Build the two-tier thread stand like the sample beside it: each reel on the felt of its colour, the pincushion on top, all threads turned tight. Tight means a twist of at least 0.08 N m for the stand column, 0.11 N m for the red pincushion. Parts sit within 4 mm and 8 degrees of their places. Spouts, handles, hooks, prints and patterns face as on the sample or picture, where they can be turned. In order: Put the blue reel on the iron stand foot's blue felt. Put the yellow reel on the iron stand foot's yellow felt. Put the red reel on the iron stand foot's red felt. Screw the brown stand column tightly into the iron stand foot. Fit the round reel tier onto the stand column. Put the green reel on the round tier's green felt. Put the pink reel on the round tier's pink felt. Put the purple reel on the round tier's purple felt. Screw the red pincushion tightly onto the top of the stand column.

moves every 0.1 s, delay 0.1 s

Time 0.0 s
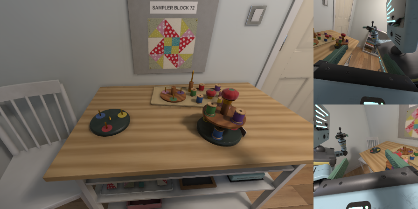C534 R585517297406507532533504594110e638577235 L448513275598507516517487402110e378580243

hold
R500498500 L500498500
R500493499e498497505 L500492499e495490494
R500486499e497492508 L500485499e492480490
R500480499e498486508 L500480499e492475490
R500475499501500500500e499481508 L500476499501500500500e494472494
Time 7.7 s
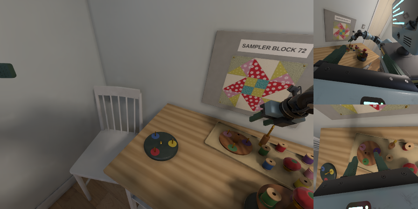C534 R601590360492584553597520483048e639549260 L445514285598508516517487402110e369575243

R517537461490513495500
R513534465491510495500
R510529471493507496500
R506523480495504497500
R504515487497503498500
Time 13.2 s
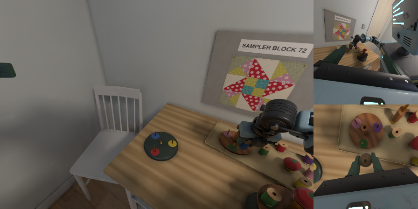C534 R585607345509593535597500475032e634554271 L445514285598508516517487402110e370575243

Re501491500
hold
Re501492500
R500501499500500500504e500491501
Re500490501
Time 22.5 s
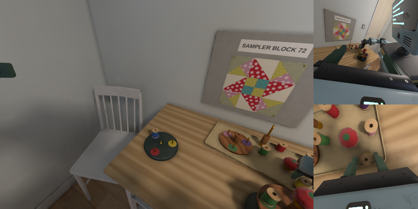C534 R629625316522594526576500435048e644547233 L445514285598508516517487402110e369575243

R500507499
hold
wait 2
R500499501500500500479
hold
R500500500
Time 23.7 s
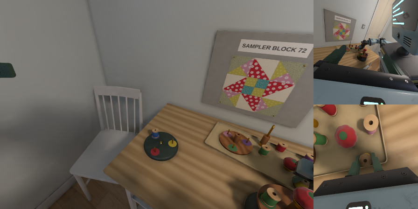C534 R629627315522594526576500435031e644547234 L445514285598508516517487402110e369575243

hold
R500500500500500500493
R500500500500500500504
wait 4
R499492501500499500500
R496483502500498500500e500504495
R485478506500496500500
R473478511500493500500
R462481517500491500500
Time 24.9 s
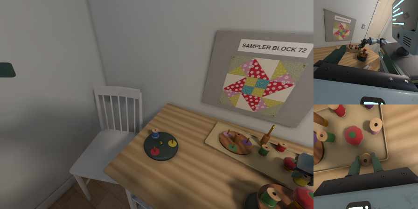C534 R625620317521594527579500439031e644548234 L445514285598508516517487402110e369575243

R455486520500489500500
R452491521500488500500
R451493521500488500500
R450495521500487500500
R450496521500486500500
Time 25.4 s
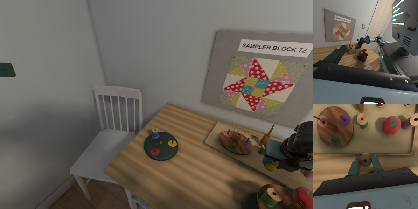C534 R600613328515594531590500457031e642548251 L445514285598508516517487402110e369575243

R450497521500486500500
R451497521500486501500e481497543
R451498521500486501500e478496542
R451497522500486500500e475495542
R450499520500486500500
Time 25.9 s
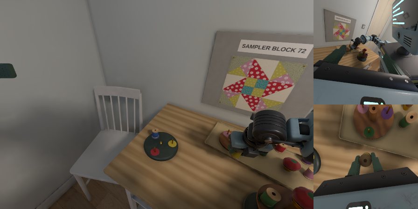C534 R573613339506594533598500482031e632547275 L445514286598508516517487402110e369575243

R450498521501486500500
R451498521500486500500
R451497521500486500500e466497534
R450498520500487501500e465497531
R450498520501487501500e464499528
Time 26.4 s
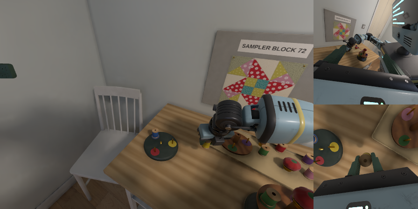C534 R545611351498594533600499509031e616546295 L445514286598508516517487402110e369575243

R451499521501488500500e462500526
R452501520500489500500e460501524
R457502518500490500500
R464503515501492500500
R475505510501495501500
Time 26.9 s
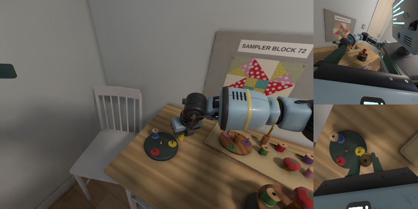C534 R522612360491594532596500528031e595546308 L445514286598508516517487402110e370575243

R485505506500497501500
R493504503
R498501501
hold
hold
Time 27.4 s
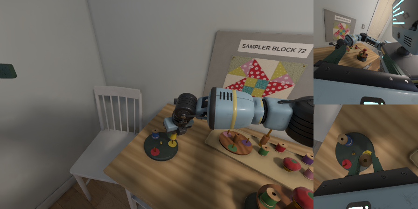C534 R514614363489594532594500533031e588548311 L445514286598508516517487402110e370575243

R501503500501500499500
R501505501
R500508500
R500509500
R500511500
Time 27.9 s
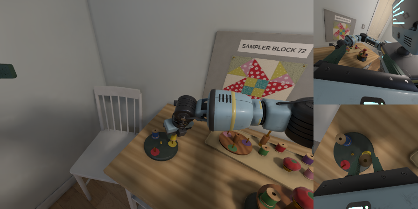C534 R514616363489594532594499533031e588549311 L445514286598508516517487402110e370575243

R500513500
R500514500
R500513500
R500509500
R500507500
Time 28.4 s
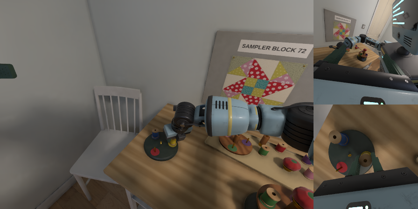C534 R514623363489594532594499533031e587553311 L445514286598508516517487402110e369575243

R500504500
hold
hold
R500500500500500500513
hold
hold
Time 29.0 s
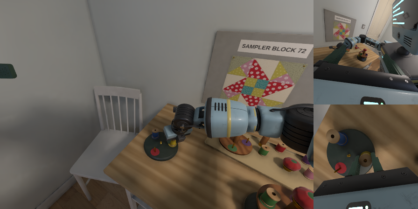C534 R514624363489594533594499533032e587554311 L445514286598508516517487402110e369575243

hold
hold
hold
R500491500500500500504
R501481500
R503469500500501500500e504482500
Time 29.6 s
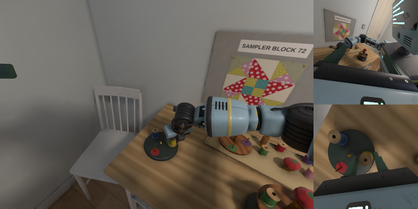C534 R514622363489594533594499533048e587553311 L445514286598508516517487402110e369575243

R505460499500502500500e508477498
R511452499500504500500e511476496
R518451499500504500500e516478493
R528455499500504500500e522479489
R536461498500504500500
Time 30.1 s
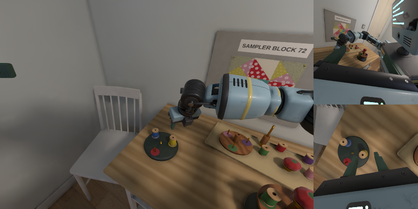C534 R521598363491594533596499528048e593541309 L445514285598507516517487402110e370575243

R543468498500505500500
R549477497500505500500
R552483497500505500500
R553489497500505500500
R554494498500505500500
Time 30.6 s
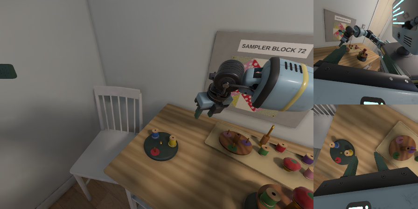C534 R543585362493594535598500520048e610537299 L445514286598507516517487402110e370576243

R555497498500506500500
R555499497500506500500e527503472
R554501497500505500500e524502473
R555500497500505500500
R555501497500506500500
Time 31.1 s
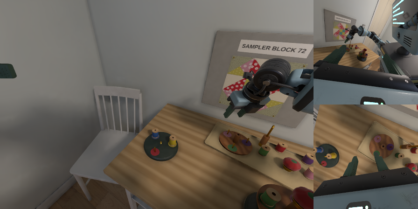C534 R576583360497594535600500509048e626538284 L445514285598508516517487402110e369575243

R555500497500506500500
R555501497500505499500
R555503497501505499500
R554505497501506500500
R554509497500506500500
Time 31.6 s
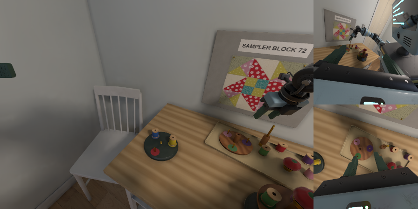C534 R606584359501593536600500499048e635542270 L445514285598508516517487402110e369575243

R553514498500505500500
R550521498500504500500
R546528497500505500500
R539536498501505499500
R532541498501504499500
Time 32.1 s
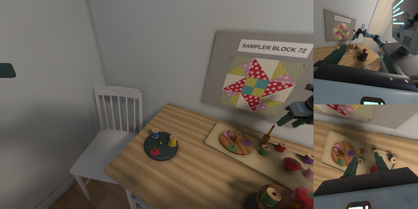C534 R633595358504593536599500489048e639545262 L445514285598508516517487402110e369575243

R521542499500503500500
R512539499500503500500
R505530500
R502519500501502500500
R500509500
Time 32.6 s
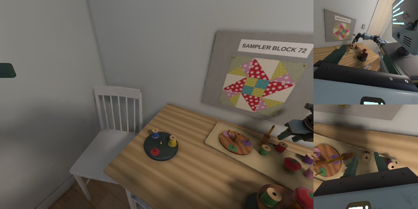C534 R641615357506593536599500484048e639548261 L445514285598508516517487402110e369575243

R500503499500500500500
hold
hold
R499506500
R499513500500500499500
R499519499
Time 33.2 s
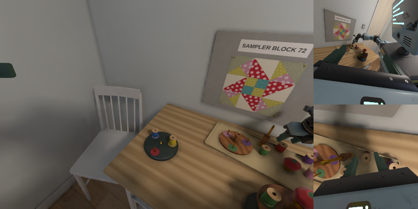C534 R641617357506593536599500484048e639548262 L445514285598508516517487402110e369575243

R499520499
R499518500
R500513500
hold
hold
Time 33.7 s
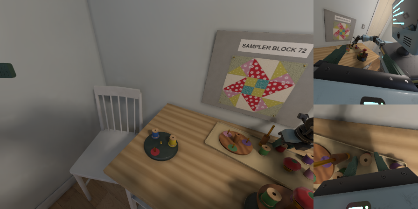C534 R641626357507593536599499484048e638550264 L445514285598508516517487402110e369575243

R500500500
hold
R500500500499500500478
hold
hold
R500500500
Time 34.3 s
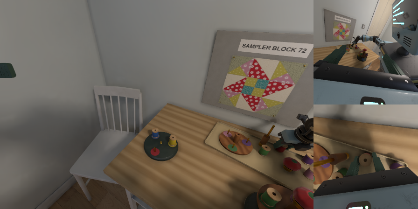C534 R641627357507593536599499484032e638550264 L445514285598508516517487402110e369575243

hold
R500500500500500500493
R500500500500500500504
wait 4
R500491500
R500481500
R499469500500499500500
R497460500500498500500
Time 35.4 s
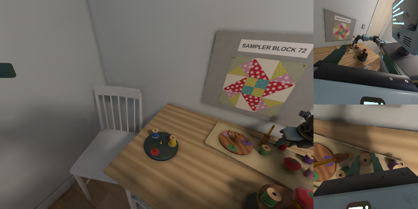C534 R641621357507593536599499484031e638549263 L445514285598508516517487402110e369575243

R493453501500497500500
R488450500500496500500
R478453500500495500500
R469458499500494500500
R459467499500494500500
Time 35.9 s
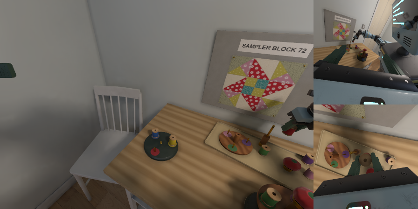C534 R633596357504593536600499491031e639546260 L445514285598508516517487402110e369575243

R452476499500494500500
R448486499500494500500
R446494499499493500500
R445501498499493501500
R446504498500493501500e493497517
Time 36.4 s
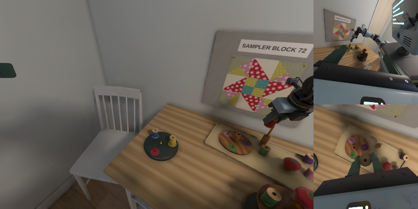C534 R606587356500593536600499503031e637545264 L445514285598508516517487402110e369575243

R446507499500493500500e492495519
R445508499500493500500
R446510498500493500500
R446509498500493501500
R447509498500493501500
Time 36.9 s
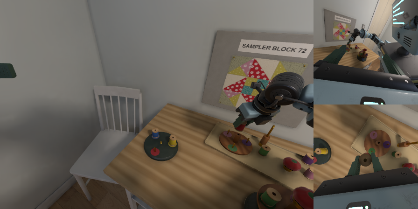C534 R580590355496593536599499515031e632544276 L445514285598508516517487402110e370575243

R446508498500493500500
R446509498500493500500e477498529
R445508499500492500500
R446508499500493500500
R446508498500493500500
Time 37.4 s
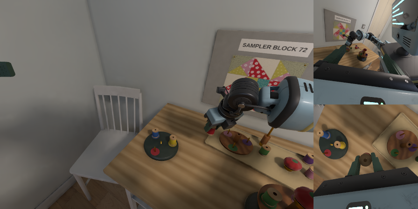C534 R547595353490593535596499529031e620544291 L445513285598508516517487402110e369575243

R447510498500493501500
R447510498500494501500e464502525
R447510498500494500500e461501524
R447511499501494500500e459503522
R447515498500494500500
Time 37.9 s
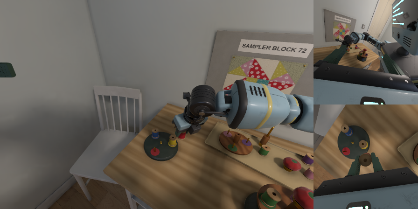C534 R518601352486593533591499541031e600545306 L445514285598508516517487402110e369575243

R449516498500494500500
R457517499501495500500
R465518499501497501500
R478517499500498501500
R489515499500498500500
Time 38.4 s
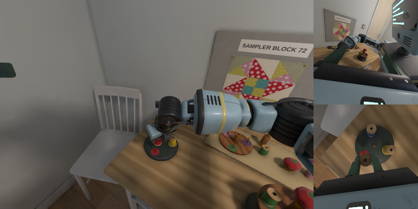C534 R494610351483593532588499548031e579551313 L445514285598508516517487402110e370575243

R496508500
hold
hold
R501502500
R501504500499500501500
R500507499
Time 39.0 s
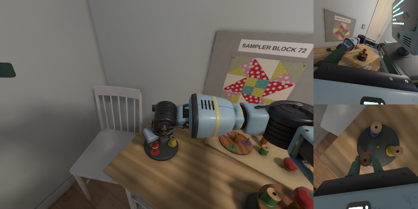C534 R493614351483593532587499549031e577553314 L445514285598508516517487402110e369575243

R500508500
R500511500
R500513500e498503500
R500514500
R500512500
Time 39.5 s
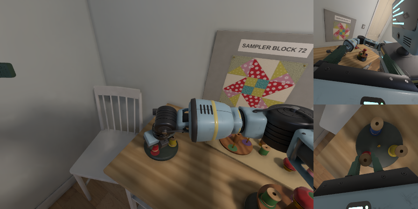C534 R493619351482593531587500549031e576555314 L445514285598508516517487402110e369575243

R500511499
R500507500
R500504500
hold
hold
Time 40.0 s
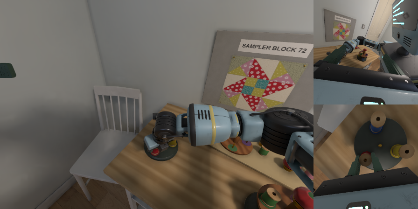C534 R493624351482593532587500549031e576558314 L445514285598508516517487402110e369575243

R500501500500500500512
hold
hold
hold
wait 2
R500491500
